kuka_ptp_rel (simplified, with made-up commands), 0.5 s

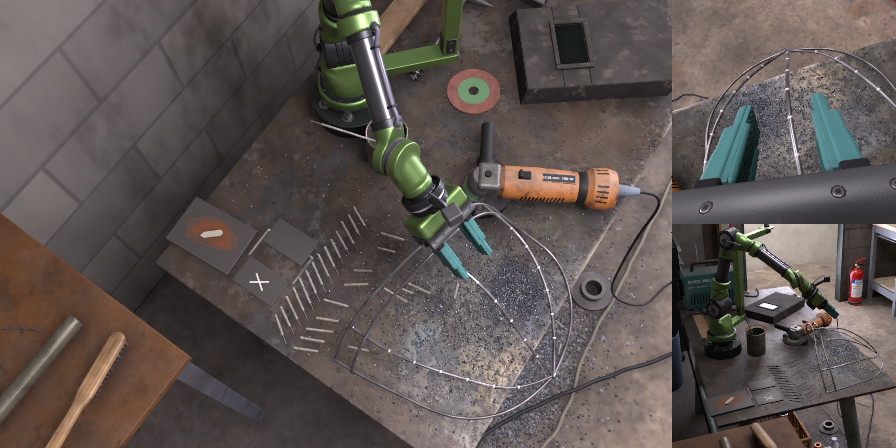R joints 0 9 6 114 47 30 98, 475 126 223, 58 43 -69, 59 -81 0, 45. Camera 815 -46 1249, -40 -3 -92, 16 98 -10

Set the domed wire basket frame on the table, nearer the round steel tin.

PTP_REL {A1 -0.30, A2 -3.29, A3 -1.32, A4 -0.87, A5 -5.99, A6 4.01, A7 4.41}
